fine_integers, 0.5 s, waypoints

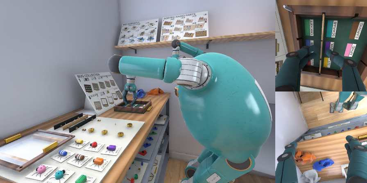R 291 -358 245, 0 0 -100, 0 100 0, 126, tips 0 -75 146, 12 74 147, -12 74 147. L 522 16 44, 11 2 -99, -97 -20 -11, 24, tips 0 21 146, 12 -20 147, -12 -20 147. Base. Camera -43 822 299, 51 -84 -17, -86 -52 -3
29104,-35846,24514,-32,-31416,-21,12610,0,-7489,14559,1152,7363,14674,-1152,7363,14674,52154,1584,4390,-23693,19306,-1193,2394,0,2126,14576,1151,-1971,14662,-1152,-1985,14660,0,0,0

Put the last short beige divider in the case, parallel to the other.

29109,-35832,24538,-39,-31420,-20,12610,0,-7487,14559,1151,7360,14675,-1152,7360,14675,53697,7522,10552,-23724,19318,-1169,3411,0,2640,14564,1152,-2510,14657,-1152,-2524,14656,-9,4,0
